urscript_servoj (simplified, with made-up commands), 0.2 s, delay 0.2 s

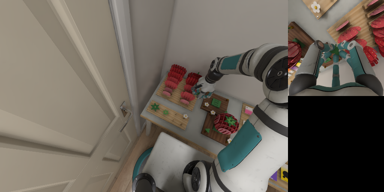R joints -12 23 114 1 43 12, 526 103 156, -1 1 -100, 100 -1 -1, 20, tips 0 -18 145, 20 -6 146, 10 14 145, -11 15 145, -21 -6 146. Torso joints 710. Base. Camera 0 220 831, 44 24 -87, 48 -88 0
servoj([-0.2089, 0.4015, 1.9948, 0.0159, 0.7475, 0.2083])
rq_move(223)
set_thumb([0.000, -0.018, 0.145])
set_index([0.020, -0.006, 0.146])
set_middle([0.010, 0.014, 0.145])
set_ring([-0.011, 0.015, 0.145])
set_little([-0.021, -0.006, 0.146])
set_torso([0.710])
set_base([0.000, 0.000, 0.0000])

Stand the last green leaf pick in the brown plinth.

servoj([-0.0965, 0.5744, 1.7237, 0.0080, 0.8427, 0.1025])
rq_move(226)
set_thumb([0.000, -0.017, 0.144])
set_index([0.015, -0.007, 0.144])
set_middle([0.008, 0.013, 0.144])
set_ring([-0.010, 0.014, 0.144])
set_little([-0.016, -0.006, 0.143])
set_base([0.000, 0.000, -0.0001])
